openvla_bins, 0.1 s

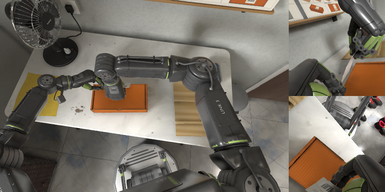R -102 -41 699, -2 -25 97, 6 97 25, 0, tips 15 41 125, 23 54 125, 6 52 125, -10 42 57, -22 41 52. L -203 -44 743, 52 34 78, -70 70 17, 0, tips 16 -42 123, 24 -50 126, 6 -49 124, -10 -41 61, -22 -40 55. Base. Camera 809, 1 -35 -94

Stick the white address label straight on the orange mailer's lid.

129 130 131 127 128 125 0 128 128 128 128 128 128 128 128 128 128 128 128 128 128 128 130 128 129 128 128 128 0 128 128 128 128 128 128 128 128 128 128 128 128 128 128 128 128 128 128
